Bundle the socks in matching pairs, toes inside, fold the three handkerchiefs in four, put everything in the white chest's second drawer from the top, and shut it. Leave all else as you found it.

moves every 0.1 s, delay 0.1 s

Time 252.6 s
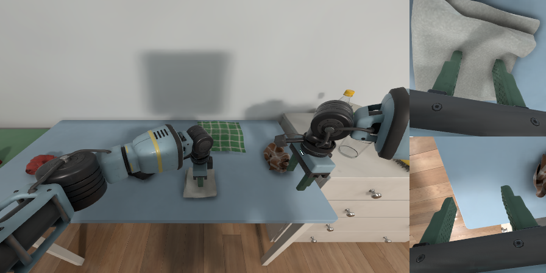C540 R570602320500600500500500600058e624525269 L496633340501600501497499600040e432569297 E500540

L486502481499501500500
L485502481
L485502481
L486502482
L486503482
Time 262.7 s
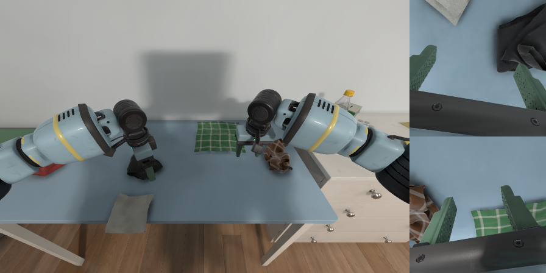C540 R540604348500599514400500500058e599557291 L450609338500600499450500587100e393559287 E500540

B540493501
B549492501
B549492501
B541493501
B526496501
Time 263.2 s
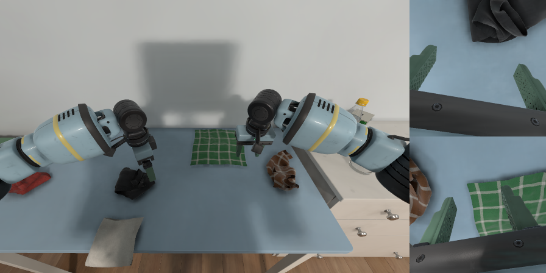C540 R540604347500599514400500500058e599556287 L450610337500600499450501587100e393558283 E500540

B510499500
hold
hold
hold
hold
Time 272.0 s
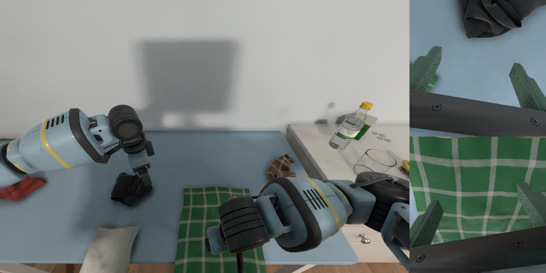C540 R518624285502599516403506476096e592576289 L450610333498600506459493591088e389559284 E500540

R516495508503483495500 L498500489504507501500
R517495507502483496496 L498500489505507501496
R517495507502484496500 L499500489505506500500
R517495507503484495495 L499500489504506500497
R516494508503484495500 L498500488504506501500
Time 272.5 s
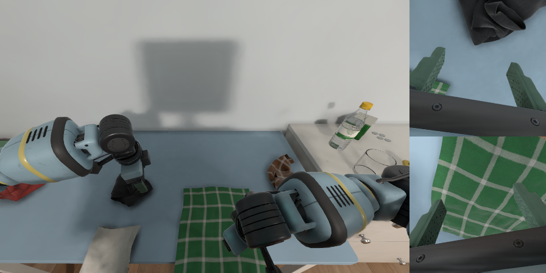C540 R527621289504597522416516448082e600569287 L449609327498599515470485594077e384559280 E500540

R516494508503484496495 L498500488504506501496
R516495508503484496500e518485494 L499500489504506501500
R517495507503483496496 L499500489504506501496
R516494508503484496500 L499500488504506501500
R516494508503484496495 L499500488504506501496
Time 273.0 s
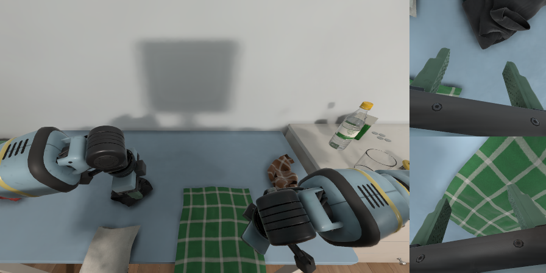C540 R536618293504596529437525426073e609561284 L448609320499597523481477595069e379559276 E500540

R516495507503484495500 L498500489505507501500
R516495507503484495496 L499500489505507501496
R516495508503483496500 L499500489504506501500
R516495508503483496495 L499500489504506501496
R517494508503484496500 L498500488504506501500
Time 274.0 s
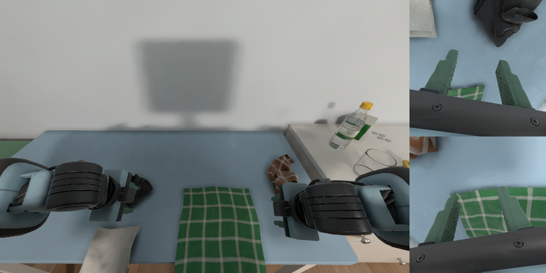C540 R553612301498592540495540408050e628551268 L446609308503592540504460592050e371559266 E500540

R510497504502491498500 L500500493
R503499502500497499500
hold
hold
B499500500
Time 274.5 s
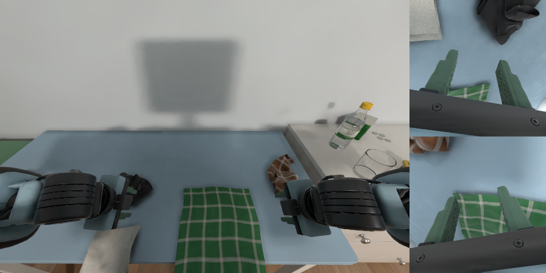C540 R557611302496591541507541409050e633549262 L446609306504591542508458590050e369559264 E500540

B491497500
B477492500
R501499497 B462487501
B453484501
B452484501
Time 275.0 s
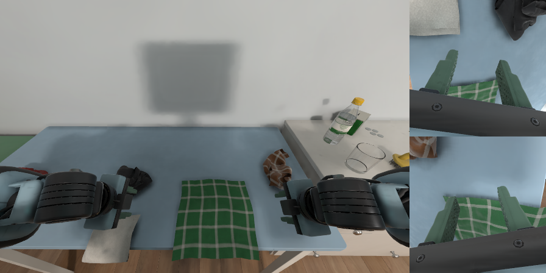C540 R557611302496591541507541409050e632549264 L446609306504591542508458590050e369559266 E500540

B459486501
B472490501
R499501503500500500500 B488496500
hold
hold
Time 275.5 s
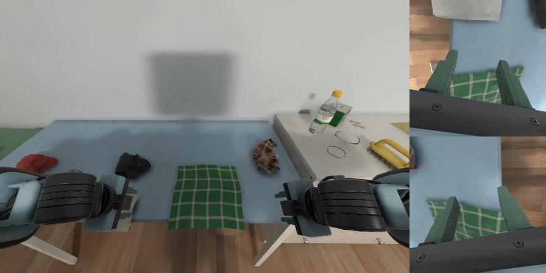C540 R556611303496591542507542409050e632549263 L446609306504590542508457590050e369559265 E500540

hold
hold
hold
hold
hold
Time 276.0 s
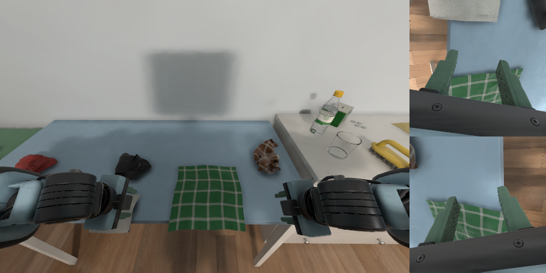C540 R556611302496591541507541409050e632549263 L446609306504591542508458590050e369559264 E500540

hold
hold
R492501507506501500500 L509502506506499500500
R483502515511503500500 L518504513511498500500
R479503518513503501500 L523506516513497499500
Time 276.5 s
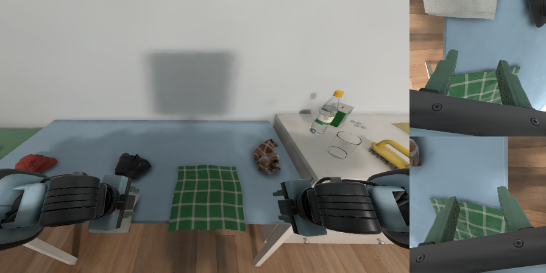C540 R554611305497589546506546412050e632550264 L449610308503588547507453588050e370560265 E500540

R479503519514503501500 L523505516514497499500
R479502518514503500500 L523504514514498500500
R479502517514503500500 L523504514514498500500
R480502517514503501500 L522504515514497499500
R481503515514503501500e477514517 L520504513513498499500
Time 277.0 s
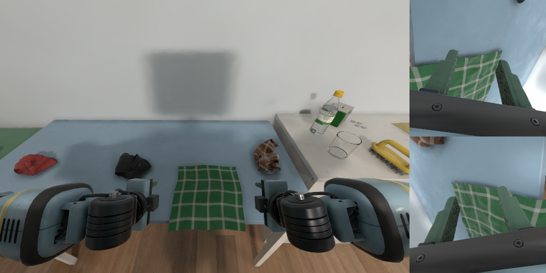C540 R543612314499574567501567426050e620557276 L461612316501574568502432573050e382570275 E500540

R489505505515501501500e485514509 L512506503514500499500
R497507494515498500500 L504508492515502499500e501513495
R501508487515497500500 L499508487515503499500
R501508486516497501500 L498507487516503499500
R502509487515497501500 L498509487515503500500
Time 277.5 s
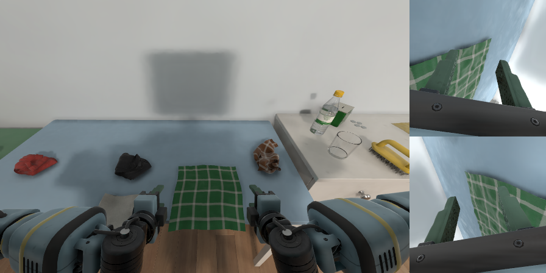C540 R539616314498553585501585447050e614566279 L465615315504553585502415553050e387578276 E500540

R502509488515497501500 L498509487515503500500
R501508488516497501500e500524488 L499508487516503499500
R501508486515497501500e503527483 L499508486515503499500
R502510481512494501500e511525475 L498510481512506499500
R503512477509491501500e518520468 L497512477509509499500
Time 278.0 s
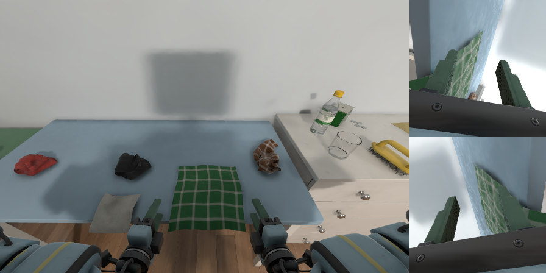C540 R540620306492528596502596472050e615579273 L464620307510528595503404528050e386586268 E500540

R502513474508489501500e519514468 L497513474507511499500
R502514476507489501500e518510470 L497514476506511498500
R501522485504488501500e516504475 L498520485504512499500
R499527495501488501500e510499487 L501524496502512500500e489498487
R491519501500492500500 L510517502500508500500
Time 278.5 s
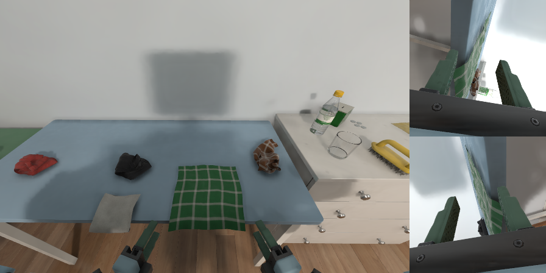C540 R541630296472517594505599484050e623586257 L463629296530517594506401516050e379587261 E500540

R482507503500497500500 L518508502
R477500503 L523500503
R477499503 L523499503500500500500
R476499503e481511513 L524500503
R478500503 L522500503
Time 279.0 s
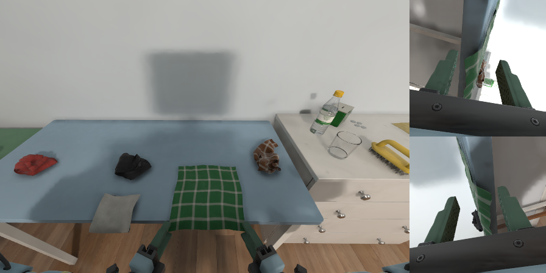C540 R531633297467517593506599484050e618591260 L473632297535517592506401516050e384592261 E500540

R487500502 L513500501
R496500500 L504500500
hold
hold
R500503501 L500502500
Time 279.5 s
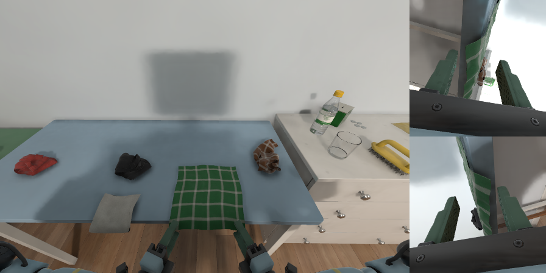C540 R526633297468517593506599484050e613593263 L478632298534517592506402516050e389595263 E500540

R500505501500499500500 L499505501
R500504502 L499504502
R501502504 L500502504e501497504
R500500505 L500500505
R500500505 L500500505
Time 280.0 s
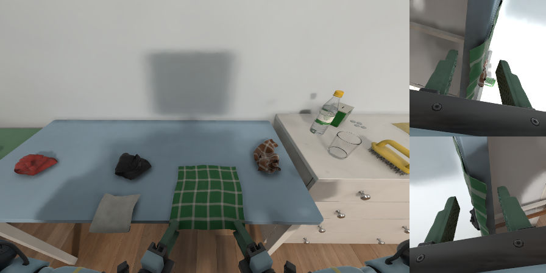C540 R527635299467517593506599484050e613593263 L478634299534517592506401516050e389595264 E500540

R500500505 L500500505
R500500505 L500500505
hold
hold
R500500500500500500490 L500500500500500500490
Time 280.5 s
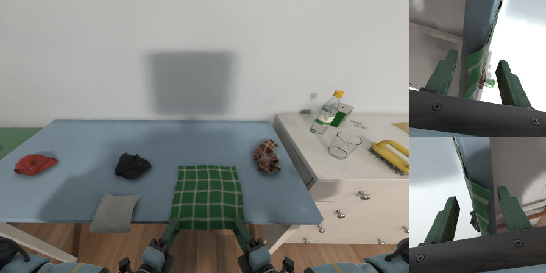C540 R526635301467517593506599484050e613593263 L478634301534517592506402516050e389594265 E500540

hold
hold
hold
R500499500500500500490 L500499500500500500490
hold
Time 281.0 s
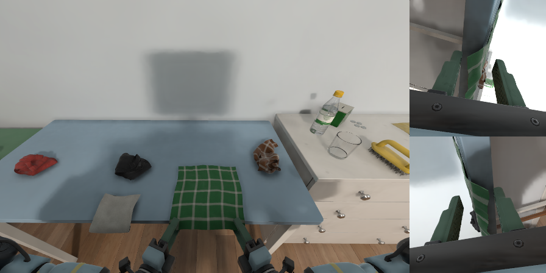C540 R526635301467517593506599484033e613593263 L478634301534517592506402516033e389594265 E500540

L500499500
R500500499500500500490 L500500499500500500490
R500499499 L500499499
hold
hold
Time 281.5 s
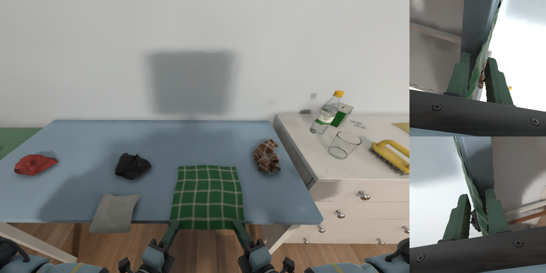C540 R526634301467517593506599484020e613593263 L478634301534517592506402516020e389594265 E500540

R500500500500500500490 L500500501500500500490
R500499500 L500499500
hold
hold
R500500500500500500490 L500500500500500500490
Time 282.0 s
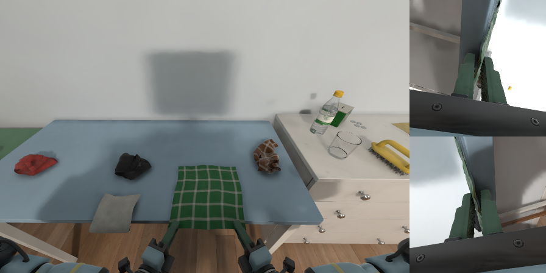C540 R526634301467517593506599484010e613593263 L478633301534517592506402516010e389594265 E500540

hold
R500499500
L500500500
hold
hold
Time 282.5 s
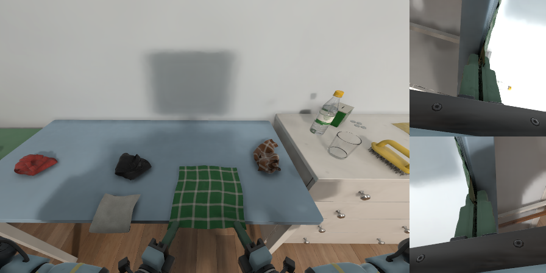C540 R526634301467517593506598484002e613593263 L478633301534517592506401516002e389594265 E500540

R500493502495500500500 L500492502496500500500
R500485504491500500500e506486507 L500485504491500500500
R500481505489500500500e507482509 L500482505489500500500
R500483505489500499500 L500482505489500501500
R500486506489500500500 L500485506489501501500
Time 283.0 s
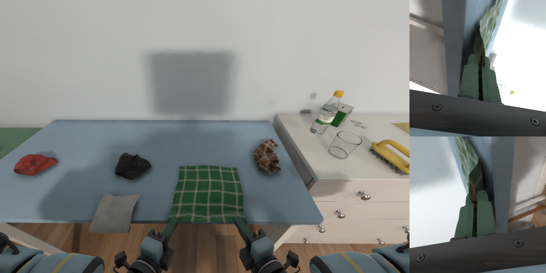C540 R526627302467529590506596471002e616587266 L478627302534529589506404528002e387590266 E500540

R500489507489500500500 L500489507489500500500e495481510
R500490507489500500500 L500491508489500500500
R500490507489500500500 L500490508489500500500
R501492508489500500500 L500491508489500500500
R500492509489500500500 L500492509489500500500
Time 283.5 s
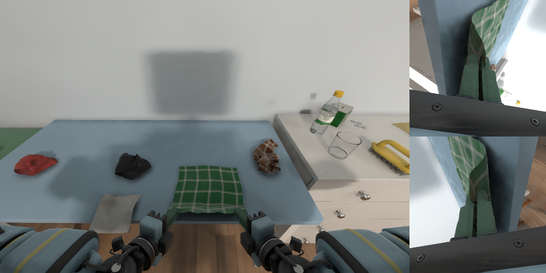C540 R526622306467546582506588453002e618579269 L478621306535546582507412547002e384581271 E500540

R500492510489500500500 L500493509489500500500
R500492510489500499500 L500493509489500500500
R501493510489500499500 L500493510489500500500
R501494510489500500500 L500493511489500500500
R500495511489500500500 L500494511489500500500
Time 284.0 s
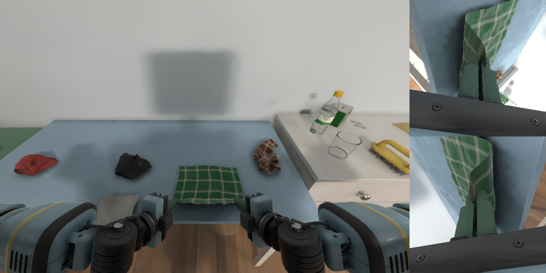C540 R527618311467562571506577436002e620569273 L478617312535562571507423564002e383572275 E500540

R500494511489500500500e499480508 L500495512489500501500
R500495511489500500500e500480507 L500495512489500501500
R501496512489500500500e498482506 L500496512489500500500
R501496513489500500500e497483506 L500495512489500500500
R500496512489500500500e497485506 L500496512489500500500e504483507
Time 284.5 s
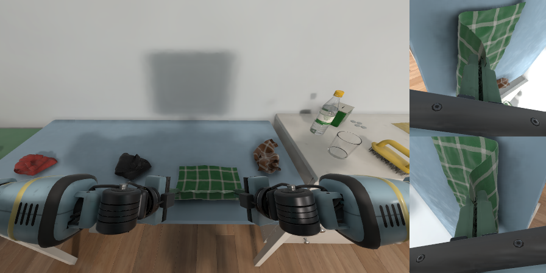C540 R527615317467575558506562422002e620559276 L478614318534575557507437578002e383562279 E500540

R500496512489500500500e496486506 L500497512489499500500e505484507
R500498512489500500500e495487506 L500498513489499500500e505486506
R500499512489500500500e494488506 L500498513489500500500
R500498513490501500500 L500498513489500500500
R500499513490501500500 L500499512490500500500
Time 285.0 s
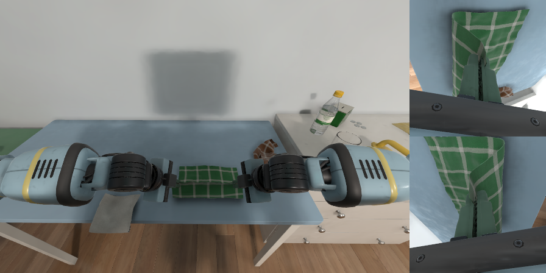C540 R527614324467585542505546411002e617552279 L478613325534585541507454589002e386555282 E500540

R501500513489500500500 L500500513490500500500
R501500513489500500500 L500500513489500500500
R500500513489500500500 L500500513489500500500
R500501512489500499500 L500501512489500501500
R500502512489500500500 L500502512489500501500
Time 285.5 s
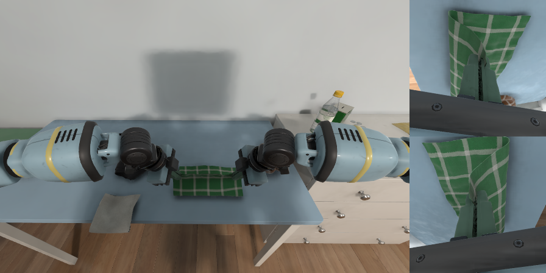C540 R527614331467591524505527404002e613549283 L478613332534591524507473596002e390552286 E500540

R501502512490500500500 L500502512490500500500
R501503512490500500500 L500503512490500500500
R500503512489500500500 L500504512489500500500
R500504511489500500500 L500504512489499500500
R500505511489500500500 L500504511489499500500
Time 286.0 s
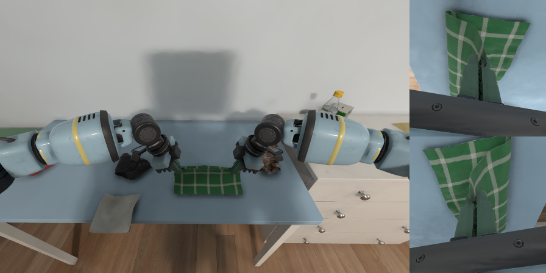C540 R527615338466594505505507400002e606550288 L479614338534594505507492599002e397553290 E500540

R500505511490500500500 L500505511489500501500
R500505510490500500500 L500506510490500501500
R500506510490500499500 L500506509490500500500
R500507509489500499500 L500506509490500500500
R500507510489500500500 L500507510489500500500
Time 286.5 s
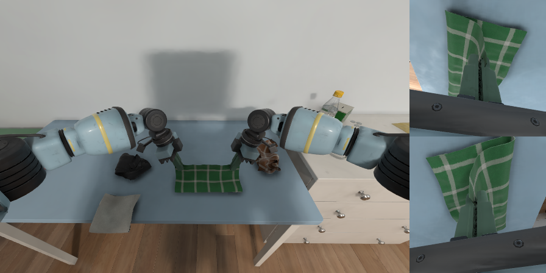C540 R527618343467593487505488401002e596554293 L479617344533593486507512599002e407556294 E500540

R501511512490500500500 L500511512490500500500
R500515513491500500500 L500515513491500500500
R500517510 L500517511
R500518507e485507503 L500518507
R501517505 L499517505500500501500
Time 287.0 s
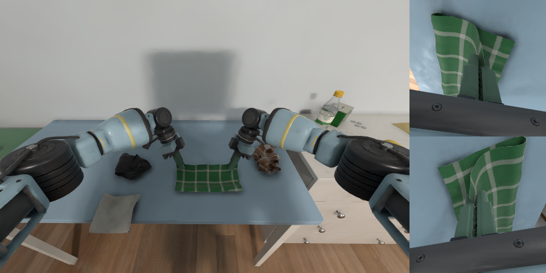C540 R527625348466590473505473404002e582559296 L479624349533590473507526596002e423561298 E500540

R501516505 L499516504
R500510503 L500510503
R500504501
hold
hold
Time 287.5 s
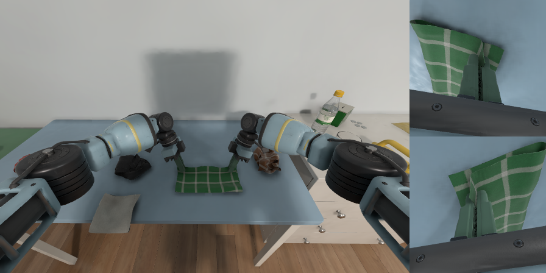C540 R527630350466590474505474404002e578562297 L479629351533590473507526596002e427564298 E500540

R500500500499500500500
R500500500499500500510 L500500501500500500510
R500500502502500498508 L500500503502500501508
R500500504504501497513 L500500505504499502512e498494501
R500499505504501497500 L500500505504499503500
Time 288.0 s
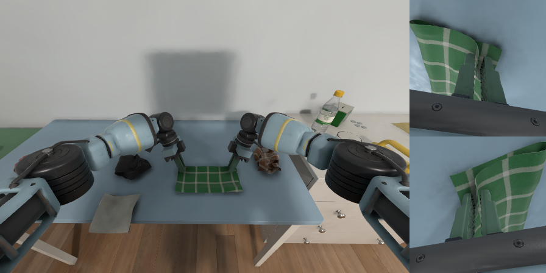C540 R527630351468591475505475403012e577562297 L479629351532591475507525597009e427564298 E500540

R500500506504500497511 L500500505504500503521
R500501506505500496500 L501500505505500504500
R500500506505500496510 L500499506505500504510
R500499506504500497500 L500500506505500503500
R500500506504500497500 L500500506505499503500
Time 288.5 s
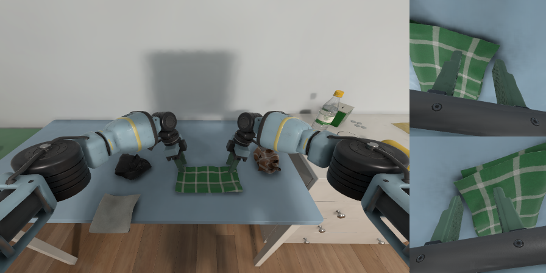C540 R528630354474595483503483401040e577560297 L479629355526595483505517599040e427561298 E500540

R500501508506501496500 L500501508506499504500
R500501511507501495500 L500501511507499504500
R500502512508501495500 L500503512507499505500
R500502513508502495500 L500503513507498505500
R501502513508502495500 L500502513508498505500
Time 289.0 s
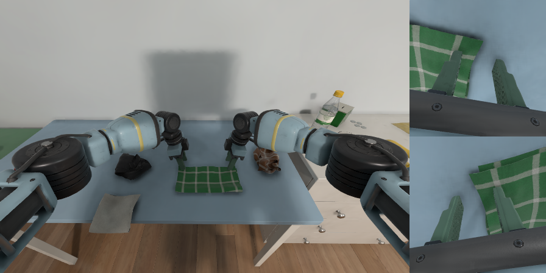C540 R528631359481598495500495400040e576558298 L479630360519598495502505600040e428560299 E500540

R500499512507501496500 L500499512508499504500
R499491506504501498500 L500491506
R500482500e506485501 L500482500501500501500
R501477497 L500477497
R502477496 L501478496500499500504e492484501
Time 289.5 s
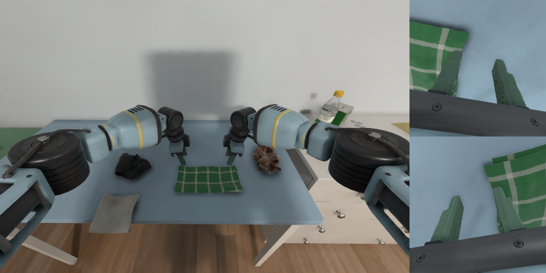C540 R528626362486599503498503400040e576554298 L479625363514599503501497600040e428557299 E500540

R506484493500505499500 L503486496499492500500
R511491489499511499500 L506494494499486501505
R515495487498514499500 L508499493498483501500
R516494487498514499500 L508498493499483501505
R515494486499513499500 L508498493499483501500
